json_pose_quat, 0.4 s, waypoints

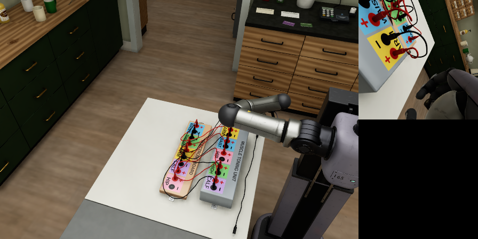R -235 -359 148, -31 0 -95, -4 -100 1, 10, tips 15 23 91, 14 55 92, 5 36 62, -8 34 55. Base. Camera 916 -309 1185, -67 -26 -69, -37 93 1
{"arm": {"position": [-0.235, -0.359, 0.148], "rotation": [0.003, 0.988, -0.019, -0.155], "gripper": 0.010, "thumb": [0.015, 0.023, 0.091], "index": [0.014, 0.055, 0.092], "middle": [0.005, 0.036, 0.062], "ring": [-0.008, 0.034, 0.055]}, "base": [0.000, 0.000, 0.000]}

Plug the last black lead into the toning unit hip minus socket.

{"arm": {"position": [-0.258, -0.332, 0.031], "rotation": [0.002, 0.961, -0.002, -0.278]}}
